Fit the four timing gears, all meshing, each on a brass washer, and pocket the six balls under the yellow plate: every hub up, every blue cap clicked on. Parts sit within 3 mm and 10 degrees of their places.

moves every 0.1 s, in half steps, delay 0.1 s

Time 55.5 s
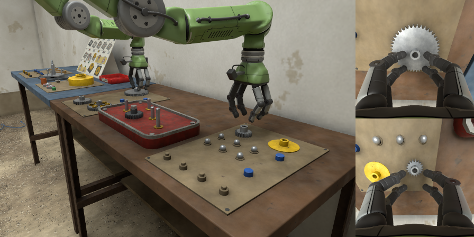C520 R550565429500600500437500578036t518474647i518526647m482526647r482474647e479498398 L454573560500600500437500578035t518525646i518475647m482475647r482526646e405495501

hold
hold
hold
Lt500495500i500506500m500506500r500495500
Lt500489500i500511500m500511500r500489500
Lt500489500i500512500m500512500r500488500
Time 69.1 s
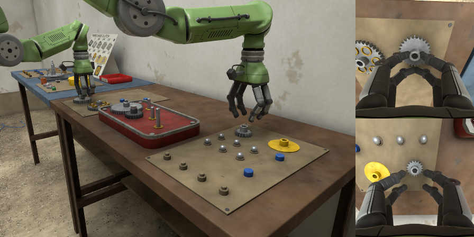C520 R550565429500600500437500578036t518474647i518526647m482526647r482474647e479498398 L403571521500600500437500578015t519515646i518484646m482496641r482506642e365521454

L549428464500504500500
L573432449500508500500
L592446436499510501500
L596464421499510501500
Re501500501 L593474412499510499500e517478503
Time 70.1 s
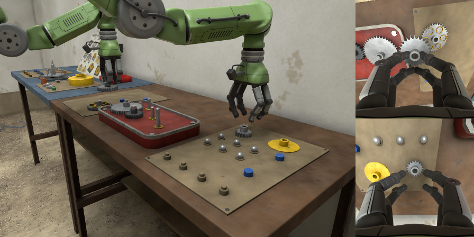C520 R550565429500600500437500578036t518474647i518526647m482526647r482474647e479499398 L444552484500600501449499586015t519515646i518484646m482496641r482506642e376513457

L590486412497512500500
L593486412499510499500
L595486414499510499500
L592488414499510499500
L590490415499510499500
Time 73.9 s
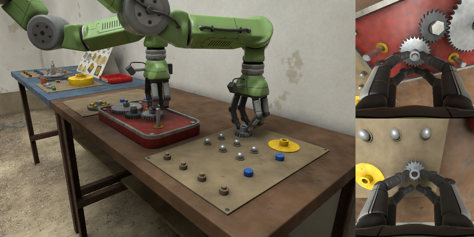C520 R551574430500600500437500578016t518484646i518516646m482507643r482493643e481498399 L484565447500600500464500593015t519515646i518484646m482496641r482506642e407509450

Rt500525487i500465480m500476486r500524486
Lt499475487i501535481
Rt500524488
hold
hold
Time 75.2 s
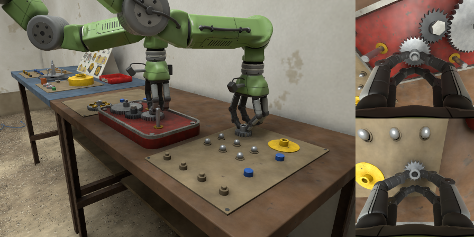C520 R551574430500600500437500578015t518485646i518516646m482505642r482495642e481498399 L484566447500600500464500593015t518515646i518484646m482496641r482506642e407509450

R496496501 Li500499500m500499500r500501500
Lt500501500i500499500m500499500r500501500
L497498500t500501499i500499499m500499499r500501499
Lt500502500i500498500m500498500r500502500
Lt500509500i500492499m500487502r500512502
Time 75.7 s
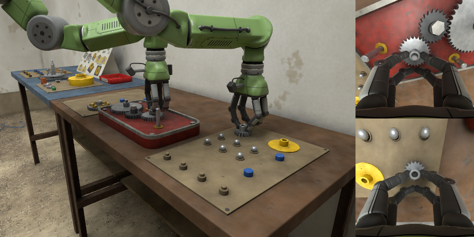C520 R551574430500600500437500578015t518485646i518516646m482505642r482495642e481498399 L484566447500600500464500593021t518518646i518481647m482493642r482508642e407509450

Li500493500m500485504r500514503
Lt500505501m500486504r500513504
Lm500491502r500508502
Lm500495501r500505501
hold
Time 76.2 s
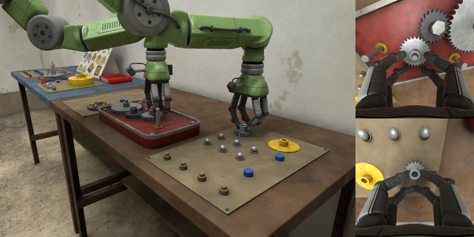C520 R551574430500600500437500578015t518485646i518516646m482505642r482495642e481498399 L484566447500600500464500593035t518526647i518474646m482477646r482523646e407509450

R494486500 L496486501
R493470501 L493466504
R477454511 L479450518500502500500t500499499i500501500r500499500
R453440526500498500500 L453446540500504500500t500493498i500509498m500508498r500491498
R426442544500494500500 L427456563500506500500t500497500i500502500m500501500r500499500
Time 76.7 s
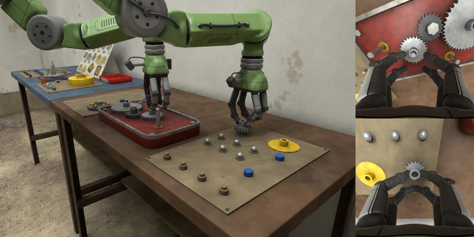C520 R550569431500600500437500578015t518485646i518516646m482505642r482495642e479499399 L483560448500600500465500594035t518525647i518474647m482475646r482525646e406509451

R406452555499492501500 L408470581500508500500t500497499i500506499m500505499r500495499
R394468563499492501500 L400486589500510503500t500489497i500516495m500516495r500484495
R391476566499492501500 L397496592500510503500t500499500i500502500m500502500r500498500
R391482566500492503500 L398500590503510503500t500503502i500495502m500495502r500505502
R392484563500492503500 L398502590503510503500
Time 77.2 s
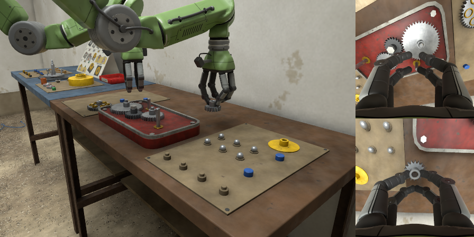C520 R527558445501600500432501574015t518485646i518516646m482505642r482495642e464507401 L461553468501600499472501596011t518515644i518488643m482487643r482512643e387513456

R392486563500492503500 L400506589501510501500m500495502
R390486565500492503500 L398514590501510501500
R390484565501492501500 L404526582503510503500
R392484563500492500500 L415542574503510503500
R397486561500492503500 L436552554
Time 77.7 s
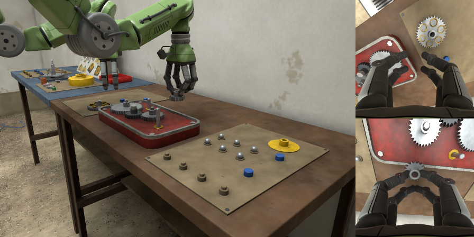C520 R500555461501600500427500569015t518485646i518516646m482505642r482495642e451510404 L436556491501600499480501598027t518521647i518479647m482478647r482522646e370514455

R407490557500492503500 L461552532
R427498546 L484536512501500501500
R450512529 L496516501
R473514512501498501500 L499504499
R489508503
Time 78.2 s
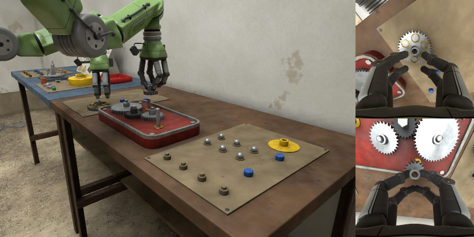C520 R478555475500600500424501565015t518485646i518516646m482505642r482495642e443511408 L427566499500600500483500599027t518521647i518478647m482478647r482522646e366516453

hold
hold
hold
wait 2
R500498497
R501500496 L500498497
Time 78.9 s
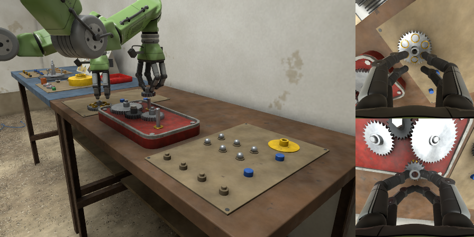C520 R477555475500600500424500564015t518485646i518516646m482505642r482495642e443511408 L427566499500600500483500599027t518521647i518478647m482478647r482522646e366517453

L501498496
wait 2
L499500499
hold
R500502497500504500500 L499512499500502500500
R501508496500506500500 L499524499
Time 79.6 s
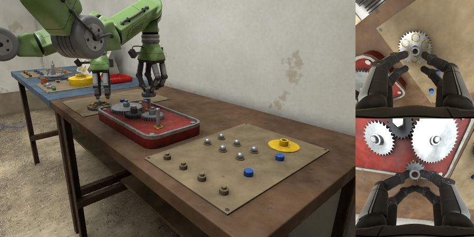C520 R478556475500600500424500564015t518485646i518516646m482505642r482495642e443511408 L427566498500600500483500599027t518521647i518478647m482478647r482522646e366517453

R501510496 L500528497500502500500
R500510497500502500500 L500522497
R499512499 L499514499
R497514497 L499510499
R499520496
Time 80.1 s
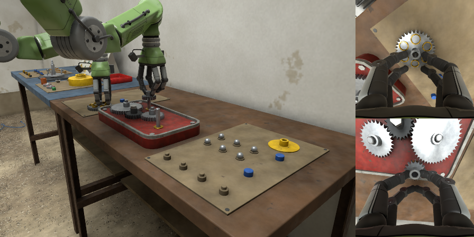C520 R478558474500600500426500567015t518485646i518516646m482505642r482495642e443511407 L427572498500600500484500599027t518521647i518478647m482478647r482522646e366518453

R500524497 Lt500497500i500502500m500503500r500498500
R500522500 Lt500491500i500508500m500508500r500493500
R500516500 Lt500496500i500505500m500506500r500494500
R499510499 Lt500491496i500513495m500513495r500487495
R500508497 Lt500484492i500523489m500522489r500478490
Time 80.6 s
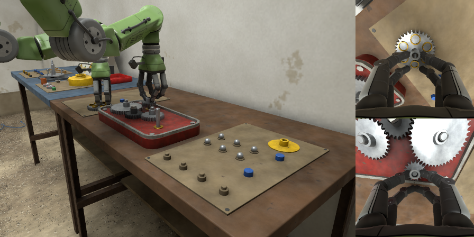C520 R478564474500600500426500567015t518485646i518516646m482505642r482495642e443512407 L428573499500600500484500599019t518517647i518483647m482484647r482517647e366518453

R500508497 Lt500476487i500532482m500530482r500471483
R500508497 Lm500522487r500479488
Lt500474487i500534481m500522487r500478487
R500500497 Lr500478488
hold
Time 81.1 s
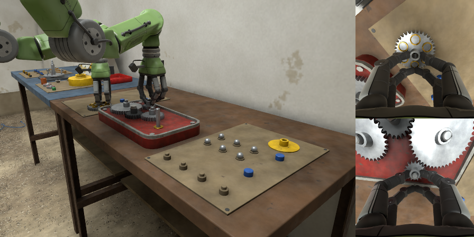C520 R478567474500600500426500567015t518485646i518516646m482505642r482495642e443513406 L427573498500600500484500599015t518516646i518484645m482496641r482506641e365518453

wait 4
L500496497
hold
hold
R499500499t500514495i500479491m500486493r500514493
Rt500501500i500498500m500498500r500502500
Rt500499500i500501500m500501500r500499500
R500498497t500499500i500501500m500501500r500499500
Rt500499499i500501499m500501499r500499499
Rt500498499i500502499m500502499r500498499
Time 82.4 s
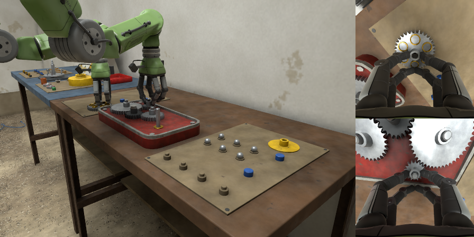C520 R478567474500600500426500567020t518482646i518519646m482507643r482493643e443513406 L427573498500600500484500599015t518515646i518484645m482495641r482505642e365518453

Rt500492500i500508500m500512502r500488502
Ri500508500m500515503r500485503
Ri500505500m500514503r500486503
Ri500501500m500509502r500491502
hold
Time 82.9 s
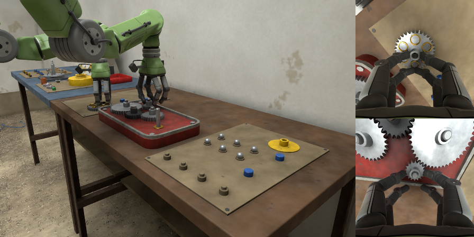C520 R478567474500600500426500567035t518475646i518526646m482523646r482477646e443513406 L427573498500600500484500599015t518515646i518484645m482495641r482505642e365518453

hold
R500490497 L500488497
R501470496m500501500r500499500 L500470497
R510452487500496500500t500504500i500496500m500496500r500504500 L507446490
R525444468500486500500 L519420476t501476488
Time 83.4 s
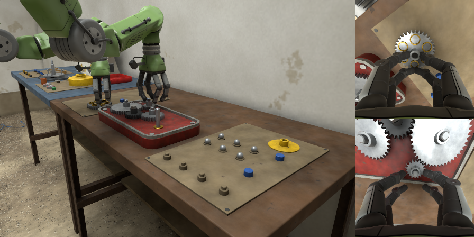C520 R478563474500600500425500567035t518475646i518525646m482525646r482475646e443513406 L428570498500600500484500599015t518515646i518484646m482495641r482505642e365517453

R548448446500470500500t500504500 L533414459500498500500
R568466423500456500500i500497499m500497499r500503499 L549422444500496500500
R581486411499446501500t500508498i500488497m500489497r500512497 L559438429500496503500
R584502405497442500500t501500500i500500501m500499500r500501500 L566454422499496501500
R584512405499440499500t500505499i500494499m500493499r500507499e510500482 L571466420499496501500e542474506
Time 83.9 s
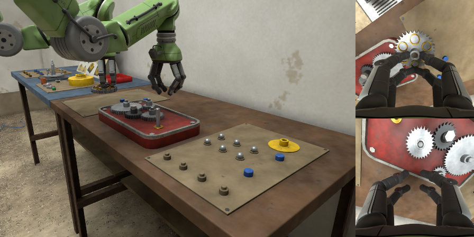C520 R496554455499600501406499533017t518483645i518516645m482515645r482485645e447511399 L440551484500600501481499598015t519515646i518484646m482495641r482505642e372513455

R582518407499440499500t500497501i500505502m500505502r500494502e510504482 L571476420499496501500e547472502
R582520409499442499500e522502473 L571480418499494499500e552482499
R582522407499442499500e524498476 L571486418499494499500e557494495
R582522407499442499500 L571488418499496499500e565494493
R581520408499442499500 L571492418499496499500e567492488
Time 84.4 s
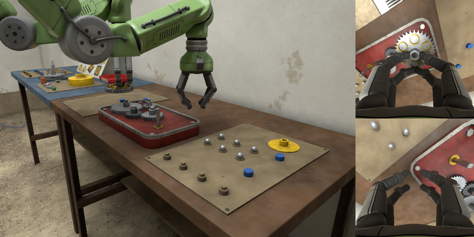C520 R517560432499600500402499481024t518480646i518520647m482520646r482480647e453511392 L459547463500600501477499597015t519515646i518484646m482495641r482505642e386509455

R576520412500444497500 L571492418499496499500e567488483
R572516419500448497500 L571492418499494499500
R559514432499458499500 L571492418497494500500
R543510450499472499500 L569492419
R525506471500486497500 L569492422499496499500t499476488i500535480
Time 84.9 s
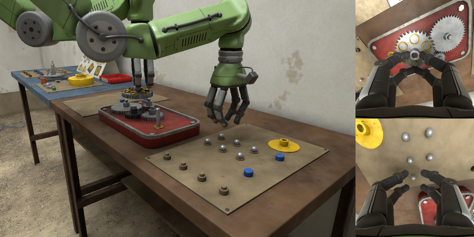C520 R534564414499600500416499445024t518480646i518521647m482520647r482479647e461510388 L476547444499600500473499596015t519515646i518484646m482495641r482505642e400506450

R509500489500494497500 L566496425499494499500
L555502436
L537510455
L519514476
R497496500 L507506490
